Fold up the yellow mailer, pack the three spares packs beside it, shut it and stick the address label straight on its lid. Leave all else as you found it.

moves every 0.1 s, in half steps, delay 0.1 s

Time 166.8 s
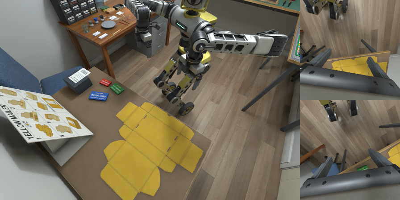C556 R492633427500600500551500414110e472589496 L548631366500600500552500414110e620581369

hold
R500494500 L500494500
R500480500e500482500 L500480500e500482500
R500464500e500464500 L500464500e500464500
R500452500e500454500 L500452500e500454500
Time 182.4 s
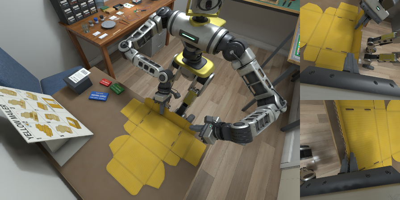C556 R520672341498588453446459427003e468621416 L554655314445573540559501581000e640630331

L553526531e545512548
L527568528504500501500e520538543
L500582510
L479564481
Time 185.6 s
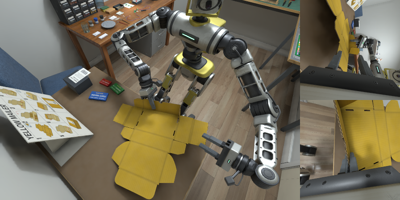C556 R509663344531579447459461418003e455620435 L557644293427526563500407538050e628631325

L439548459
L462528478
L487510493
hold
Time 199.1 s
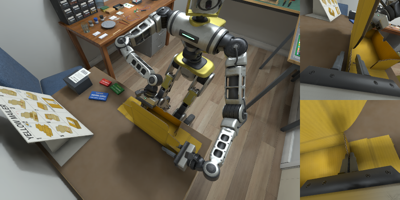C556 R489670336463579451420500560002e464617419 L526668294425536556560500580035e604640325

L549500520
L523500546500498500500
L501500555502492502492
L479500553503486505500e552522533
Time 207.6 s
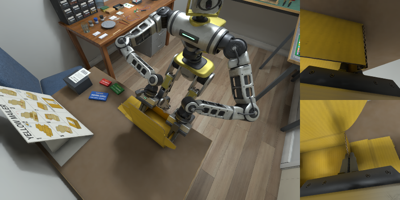C556 R488670336462578451421500561003e464617419 L527671301465580451577495437011e617642328

L502524492491496496510
L502530492491496496505
L499528494
L501530494495496497500
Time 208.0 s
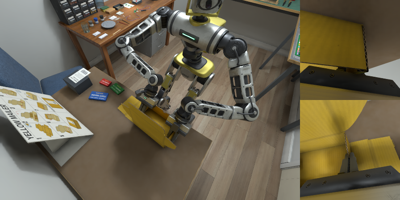C556 R488670336462578451421500561003e465617419 L527672301466579449578493438015e617643329

hold
hold
hold
L495514497503500507484
R504506501500496498540 L492502500507502514500
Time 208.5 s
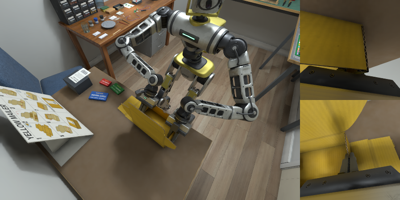C556 R488670336462578451421500561003e464617419 L527672301467579449578493438016e617643328

R504506501500496498540 L492498498503502513500
R502506500500496498540
R498502500500498500510 L498498498
R500494502 L500500498
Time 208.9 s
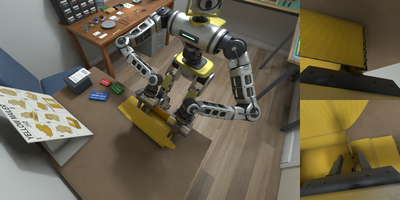C556 R489670337463579451420500560044e464617419 L526672301461579453577500436009e618642329

R510454522
R516416542500496502500
R508420553506468509500
R494448552513434517500e450440567
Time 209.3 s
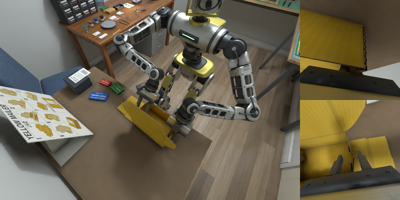C556 R491661341463579451419499559045e462613421 L526671301461579452577500437009e619642329

R484470548516416522500
R483480545518412524497
R483486545515412526500
R481490545512414529490
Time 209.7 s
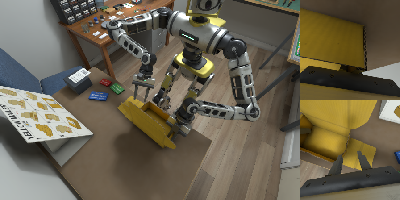C556 R488653352481580444402482506042e452602438 L526672301461579452577500437009e618643329

R476496550508420540500 L500502500502500502500
R473502554502424549484e486476577 L500502498505500507500
R472508558492430558500e491484582 L500502498506500509500
R470514559485436564484e496502589 L500500498508500512500
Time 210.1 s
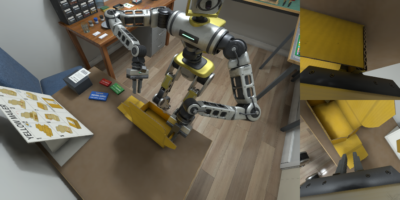C556 R483652363493581441425457450016e447596455 L526672301460579454577503437009e619642329

R469526561481440565500 L500502498506500509500
R472534558482446560500 L500500498504500509500
R484540538488466536500
R495540513495486513500
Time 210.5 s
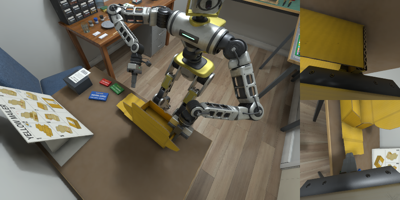C556 R477657376488567427480426436000e448600476 L527672301455579458577511437009e622642329

R498542502499498504500 L500502500
R500542500e500532498
R500540500500500500500e510558512 L500502500500500502500
R498538502e521580529
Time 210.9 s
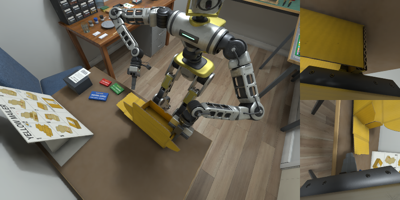C556 R476665378488564424489423437000e449606478 L527671301454578458577512437009e623642330

R497528504500500502500e520562524
R497514504e510526512
R500502500500500500500
R500500500
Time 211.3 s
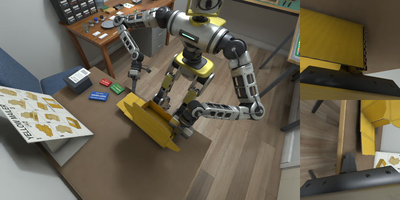C556 R476671378488564424490423437000e452618483 L527671301454578459577512437009e623641330

hold
R499500485
R495500466
R493500454
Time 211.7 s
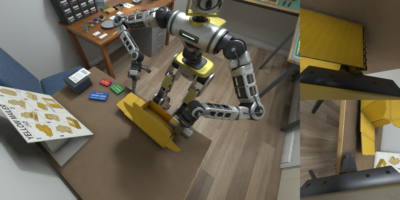C556 R476671377488564424490423437000e452618481 L527671301454578459577512437009e623642330

R494500452
R501486465500486500500 L498502500496500497500
R511464484502466500500 L498502500493500494500
R514458491500456500500 L498500502491502494500
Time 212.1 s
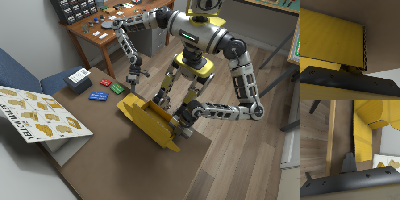C556 R475670368491564424492423436000e450618473 L527672300455579458578511438009e622642329

R511466488500456500500 L498502502493502494500
R507472485500458500500e489424475 L497502504493502494500
R504476482500462500510e491420465 L497502504493504494500e496502499
R498480481498468500507e496442469 L497502504495504495500e498500498
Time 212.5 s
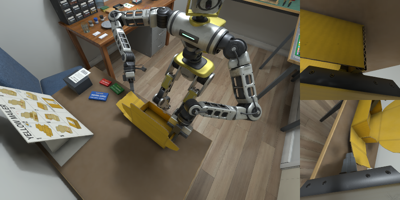C556 R477663366515565425513424436000e447604472 L527672300459579454579505438009e620642329

R498484479498472500500e499480475 Le498498498
R499484477500472500500e499516484 L495500503494506499500
R502484480500472500534e500534490 L495500503494508499500
R505492476500462498500
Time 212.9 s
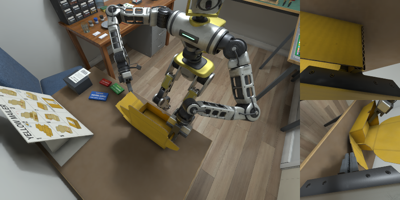C556 R477659362531565430527424441003e447599467 L527672300463579452580502440010e618643329

R507500467498446498540 L497502505
R513504458497444495522
R519504455497456495509 L500504500498504500500
R526500454498472498500 L500502500
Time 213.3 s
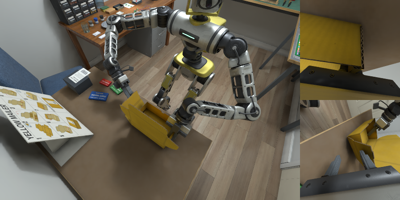C556 R478658355553564444544423454059e448608456 L526671301462579453578501438010e618642329

R532498453
R535496456
R539496459500502502500
R537500459496502511500 L500502500
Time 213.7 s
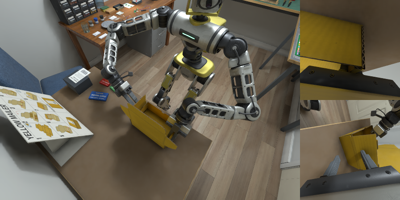C556 R484657345561562451549422461063e451611443 L526672301462579453578500438009e618642329

R532502453491502525500e508472463
R521508455492504539500e508448459
R510514461497508555493
R500520471499514563500
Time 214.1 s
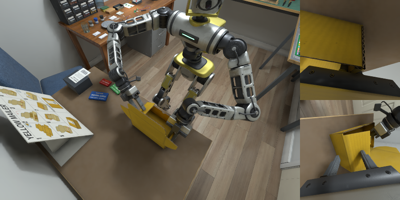C556 R491658335545572447564433463061e454601432 L527672301463580452578500438009e618642329

R491526482501518566490
R488530487502520562500e557412430
R486536489502522560500e561454429
R485542493504526558491
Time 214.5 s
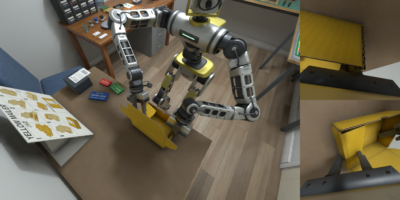C556 R490662332506583445582464455046e462584422 L527672301463580453578500438009e618642329

R484544497507532557500
R487536502508528542495
R488518508
R486504509505506507485
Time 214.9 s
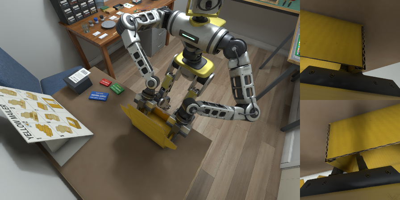C556 R487670331464579451579498439033e475584407 L527672301463580453578500438009e618642328

R483496513507502507500
R485496511508502510490
R486498507510502510490
R491500504509502508491
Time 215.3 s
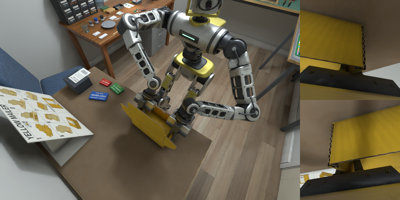C556 R485670333459578453578503438018e476583407 L526672301461580453577501437009e618642329

R495500503505502505493
R498508502504502503494
R498522502504502503495e497532493
R496528501505504505495e495538495
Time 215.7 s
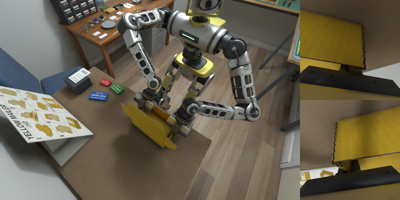C556 R485670333458578454578505438010e475585407 L526672301462580453578500437009e618642329

R495524503
R495528503505504507510
R495534503504504509506
R496534501
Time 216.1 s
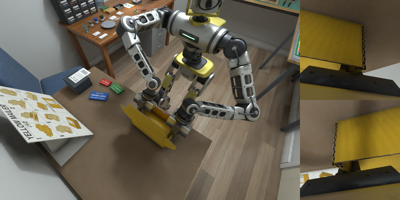C556 R485671333460579454579504438018e474587407 L526672301463581454578500437009e618642328

hold
R498530502
hold
hold
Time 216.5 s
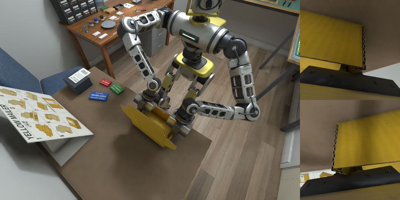C556 R485672333458579456578507438017e475587407 L527672301463581454578500438009e618642329

R493516494501502506500
R491506492501500506483
R490502490
hold
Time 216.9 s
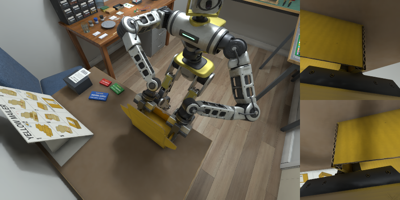C556 R485671333459580456579507440011e475587407 L527672301463580453579500438009e618642329

hold
hold
hold
hold
R490516500
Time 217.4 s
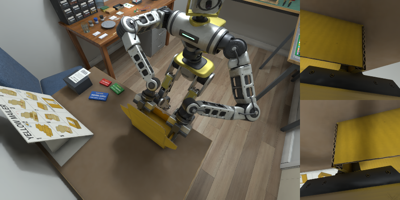C556 R485671332460579454580505440010e474587407 L527672301463579452579500438009e618642329

R490526500502504509510
R490530500502504509505
R492530498
hold
R494528499
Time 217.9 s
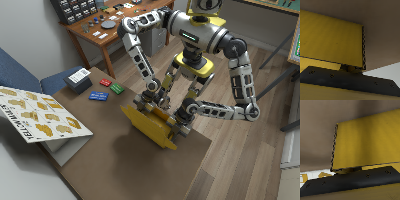C556 R484672332458579455579507439015e475588406 L527672301464580453579500439009e617642329

hold
hold
R496510497493500496512 L496496499495502505519
R502486498487498491500 L500484502495498505500
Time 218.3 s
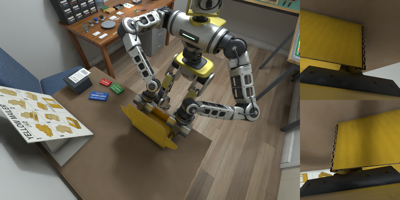C556 R484672332459580456579507439015e475588406 L527672301464580453579500439009e617642329

R512442511489500494500 L513446515
R519402526495502497517 L525406528501500504500
R498404540498516491500 L525410528522496513500
R462432547500532482512 L517440516546492524503
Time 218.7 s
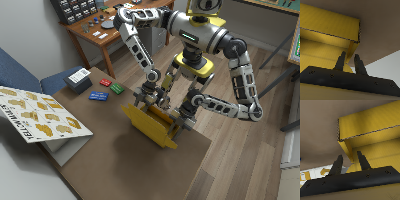C556 R487658336463580452579499438044e471580412 L530658305461579453580504440028e619640327

R423464550503544476500 L516462499565486532500
R395486552503552476509 L521470488576482536500
R385498554502552478500e460506557 L528468475581478533500
R385504554504550480508e467506552 L533464468582474529506
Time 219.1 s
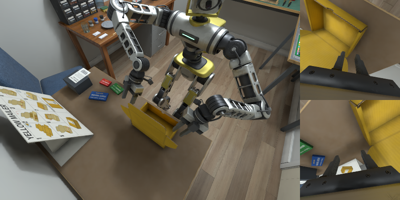C556 R468651347463586466552489415065e463575424 L534650304445583489579548463031e626637327

R387506555506548483500 L532464462582468521500
R387508555508546483507 L529466457581464514500
R386510556509544484500 L521468459580462508500
R388510559512544482507 L512472462581460504505
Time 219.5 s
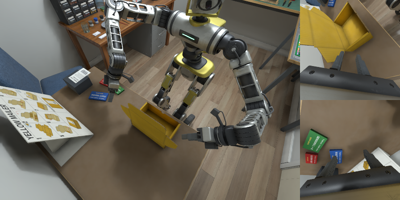C556 R444652359466592483518488402081e456577435 L541642295431570521573566519037e627636327

R390510561517542479500 L501478464582460500500
R398508559517538477500 L493480464580462498503
R439506537511522484500 L490480459582466500500
R479502512505508495500 L490480457577470503500
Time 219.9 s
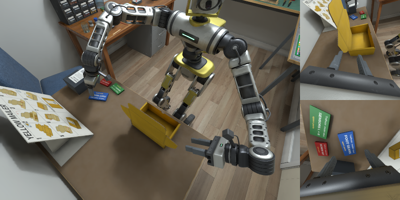C556 R421654371479598502487499401087e453584438 L541636287422551538559537572045e620635324

L493488472549482502500
L498496489
L500500500502500500500
hold
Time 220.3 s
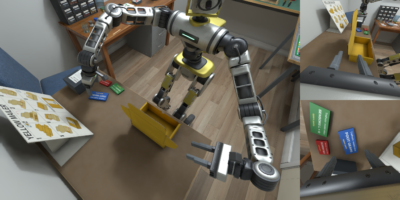C556 R421654372480598503486500401087e453585437 L540634282418538542550514585045e614633322

hold
R498542500
R498584500500500500490
R498592500
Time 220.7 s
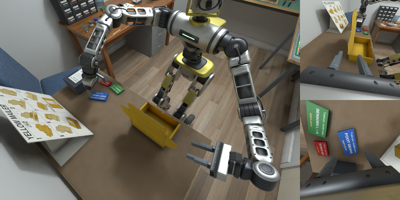C556 R420660372479598503486500401087e453586437 L540634282418537543550514585045e614634322

R498572500500500500492
R500544500
R500522500498498500486
R500506500
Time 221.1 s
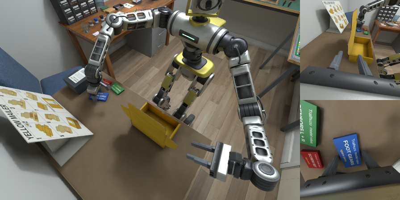C556 R420674372480598503486500401058e453595434 L540634282418537542550514585045e614634322

R500506500500500500500
hold
hold
R500462500e501472506
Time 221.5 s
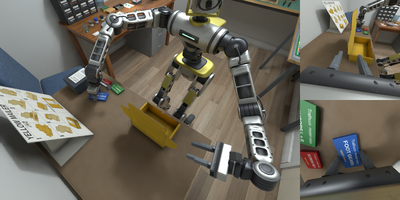C556 R420674372479598503486500401057e453595434 L540634282418537542550514585045e614634322

R500424500e500454512
R500434500e500464510
L500500500
hold
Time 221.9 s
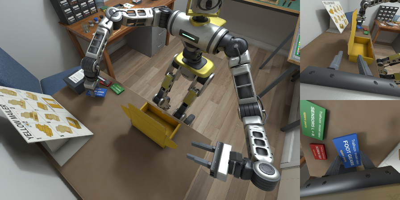C556 R420663372479598503486500401057e453589436 L541634282418537542550514585045e614633322

R500500500
R509496498500498500500
R552486486504492499500
R599474475506484499500
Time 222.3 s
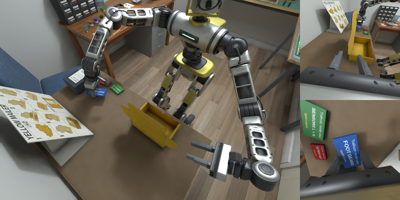C556 R424662371480598504489501401057e453587435 L540634282418537542550514585045e614634322

R622466470506478499500
R623468468506474499500
R621470466504470499500
R622472462502466500500e528470465
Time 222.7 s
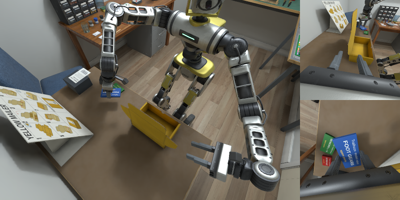C556 R451655363479598503508505400057e457580431 L540634282418537542550514585045e614634322

R621474457500460500500e533472458
R620476453498456500500e536478454
R615478446498454502500
R613480437496452501500
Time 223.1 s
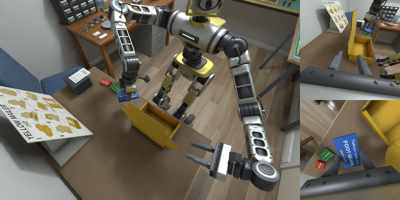C556 R474650355478598497535505406057e463576424 L540634282418537542550514585045e614634322

R607484426496450501500
R600490418494450499500
R592500411494454499500
R582512407495458497500
